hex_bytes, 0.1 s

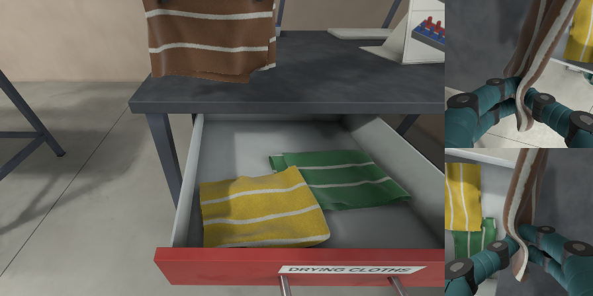R 55 7 372, -9 100 1, -24 -3 97, 0, tips 0 -7 146, 12 7 148, -12 12 145. L -92 9 375, 9 100 4, 25 2 -97, 0, tips 0 10 145, 12 -4 147, -12 -7 144. Base. Head 0 42. Camera 1041, 0 67 74, 100 0 0

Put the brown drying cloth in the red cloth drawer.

7B87957E480F8037E6FFF80080080080080080080080080084D8757F9800800800FFF800800800800800800800800800800800800800800
